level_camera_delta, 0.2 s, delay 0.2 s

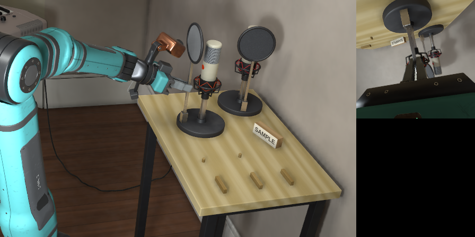R 126 805 1537, 88 36 31, -33 -1 95, 7. Camera 944, 6 51 86, 99 -12 0

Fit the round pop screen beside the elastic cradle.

R500526500500500500494
